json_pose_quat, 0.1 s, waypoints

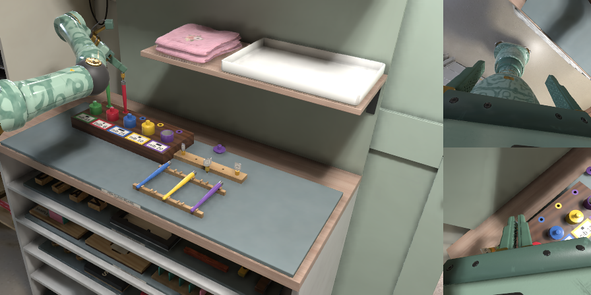R 681 -337 1073, 40 -57 -71, -81 -58 1, 5. L 349 -2 1213, 0 0 -100, 0 -100 0, 110. Base. Camera -634 -789 1609, 85 7 -52, 11 -99 5
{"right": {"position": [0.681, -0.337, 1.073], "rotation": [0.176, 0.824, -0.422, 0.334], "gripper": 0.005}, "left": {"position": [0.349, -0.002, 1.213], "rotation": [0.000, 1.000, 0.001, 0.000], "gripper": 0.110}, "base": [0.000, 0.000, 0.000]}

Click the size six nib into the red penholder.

{"right": {"position": [0.681, -0.337, 1.062], "rotation": [0.176, 0.824, -0.422, 0.335], "gripper": 0.000}, "left": {"position": [0.348, -0.001, 1.213]}}
